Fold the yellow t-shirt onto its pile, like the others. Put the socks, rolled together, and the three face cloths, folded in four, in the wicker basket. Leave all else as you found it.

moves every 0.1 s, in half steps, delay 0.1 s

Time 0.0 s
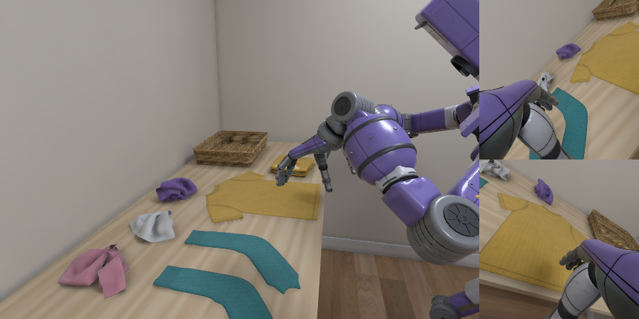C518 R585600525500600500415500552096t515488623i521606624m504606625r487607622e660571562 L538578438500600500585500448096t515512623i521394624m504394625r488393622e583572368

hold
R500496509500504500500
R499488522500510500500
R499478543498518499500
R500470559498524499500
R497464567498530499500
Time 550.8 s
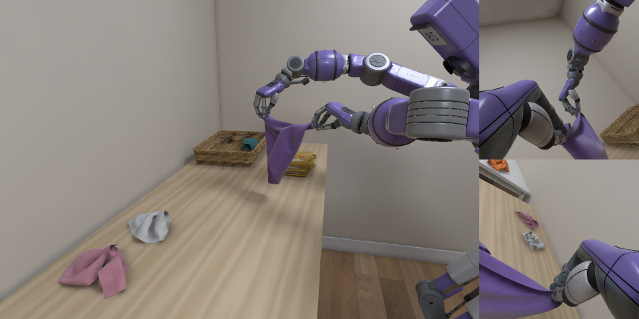C518 R520555557477597506416483449000t513540625i521549625m504551625r488547621e623515557 L563555508446557562538582457000t509463625i518455623m505450626r487453622e588529396

hold
hold
hold
hold
hold
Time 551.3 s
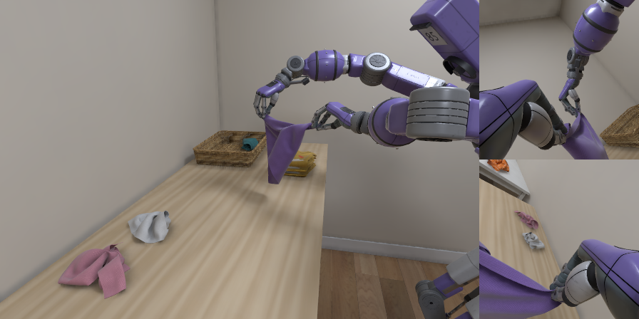C518 R520555557477597506416483449000t513540625i521549625m504551625r488547621e623515557 L563555508446557562538582457000t509463625i518455623m505450626r487453622e588529396

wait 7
Rt504524490
hold
hold
hold
hold
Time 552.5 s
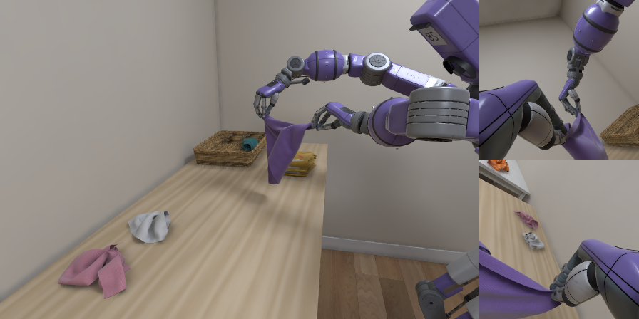C518 R520555557477597506416483449000t514539625i521548625m504550625r488547621e623515557 L563555508446557562538582457000t509463625i518455623m505450626r487453622e588529396

hold
hold
hold
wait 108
B501499502
B501497509
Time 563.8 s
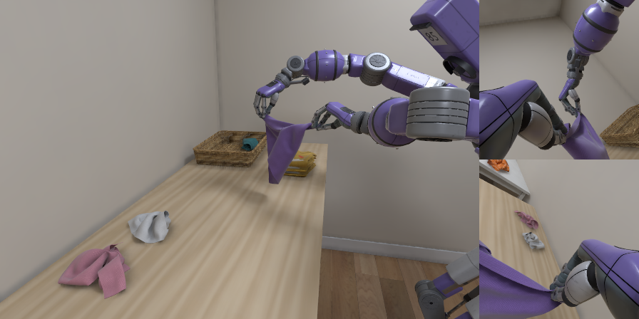C518 R520555557477597506416483449000t514539625i521549625m504550625r488547621e623515557 L563555508446557562538582457000t509463625i518455623m505450626r487453622e588529396

B502493521
B504489533
B506485545
B507481554
B508478563
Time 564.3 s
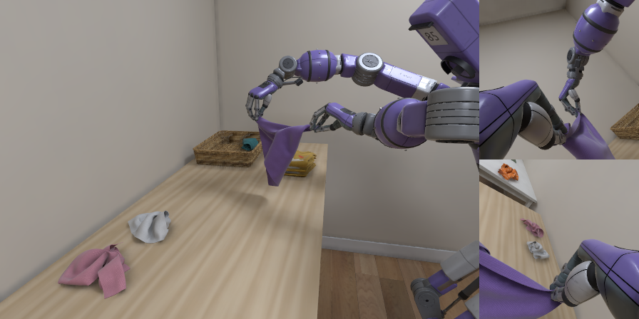C518 R511555543476597503422483440000t514539625i521548625m504550625r488547621e615515555 L559555500440557556542582461000t509463624i518455623m505450626r487453622e594529392

B509476570
B510475576
B510474578
B510473580
B511472582
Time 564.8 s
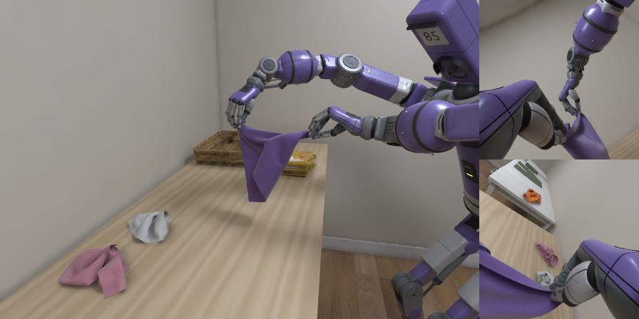C518 R495555508476597497440483422000t513539625i521548625m504550625r488547621e593515546 L552555478427557538551582474000t509463624i518455623m505450626r487453622e615529383

B510474579
B510475576
B509476570
B508478563
B507481556
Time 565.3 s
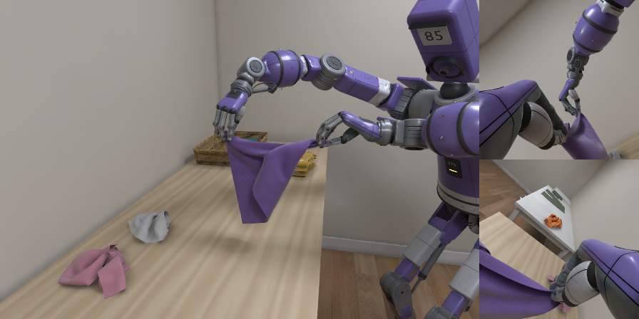C518 R489555468478597491463483409000t513539625i521548625m504550625r488547621e573515531 L552555455420557516556582489000t509463624i518455623m505450626r487453622e639529380

B505485545
B504489534
B503492523
B501496511
hold
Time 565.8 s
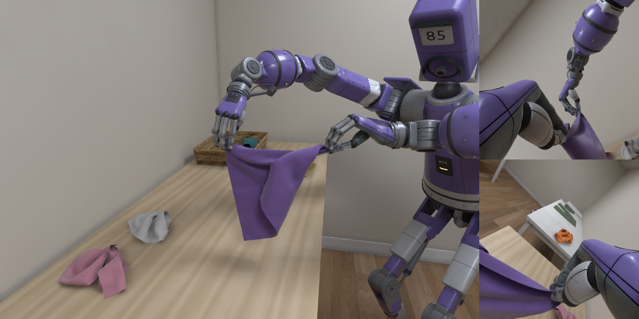C518 R490555448479597488476483404000t513539625i521548625m504550625r488547621e563515520 L554555444418557506557582496000t509462624i518455623m505450626r487453622e652529381

hold
hold
hold
hold
hold
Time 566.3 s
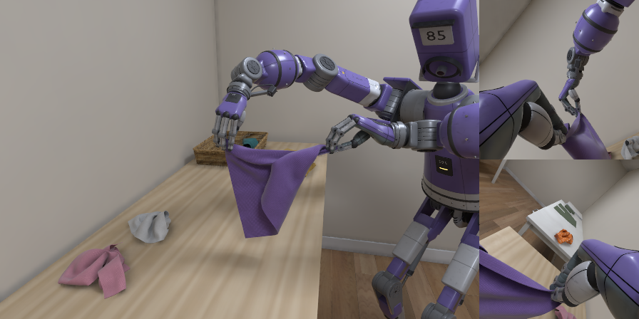C518 R490555448479597488476483404000t513539625i521548625m504550625r488547621e563515520 L555555444418557505557582496000t509462624i518455623m505450626r487453622e652529382

hold
L500500500
hold
hold
hold
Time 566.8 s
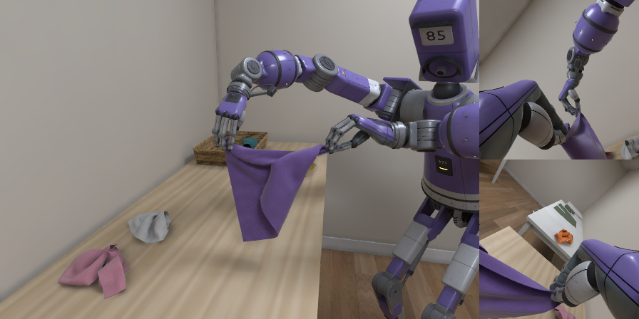C518 R490555448479597488476483404000t513539625i521548625m504550625r488547621e563515520 L554555444418557505557582496000t509462624i518455623m505450626r487453622e652529382

hold
hold
hold
hold
hold
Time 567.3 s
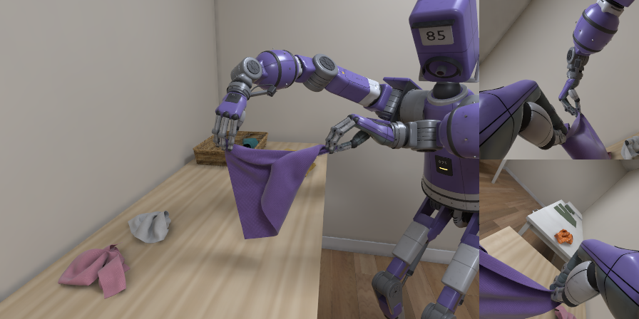C518 R490555448479597488476483404000t513539625i521548625m504550625r488547621e563515520 L554555444418557505557582496000t509462624i518455623m505450626r487453622e652529382

R500500504 L502500501508498502500
R501500510 L503500504516496504500
R501500514500502500500 L502500508525494505500
R501500519500504500500e498492529 L501502510531492506500
R502500522e498494533 L502502513536490506500
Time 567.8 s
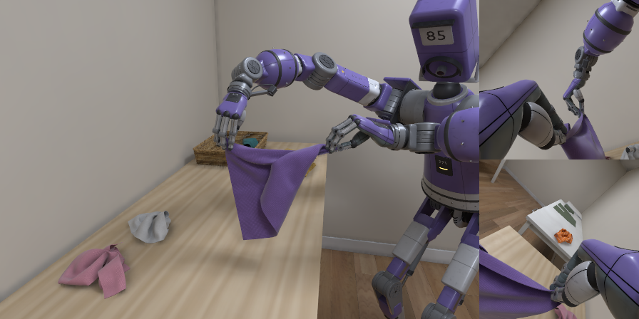C518 R491555450479597488475483405000t513539625i521548625m504550625r488547621e563514522 L555555445416554510555583509000t509463624i518455623m505450626r487453622e651532382

R504498523500502500500e498494533 L502502513537490507500
R505500521500502500500e500494530 L502502513536492506500
R505500521e501492528 L503502511536490506500
R502500522500502500500e503492527 L502502513536490506500
R504500523500504500500e502494530 L504502514537490507500
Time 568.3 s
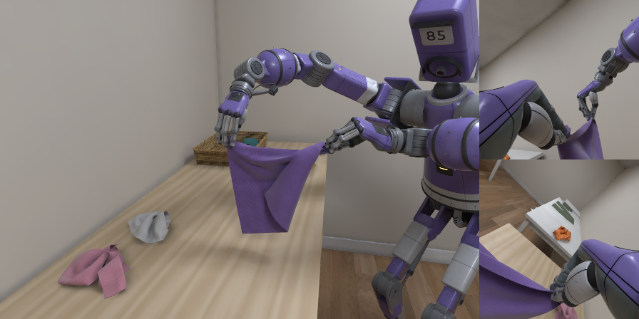C518 R492555455479597488473483405000t513539625i521548625m504550625r488547621e563512531 L555555448413545519548578540000t509463624i518455623m505450626r487453622e645541383

R504500523e501496528 L504502514537492504500
R504498523502502501500e502496526 L504502514537492504500
R504500523502502501500e502498526 L503502515535490503500
R505500523500504500500e503498529 L503502515535490503500e471528523
R505500523e503498529 L503502515536490501500e471526523
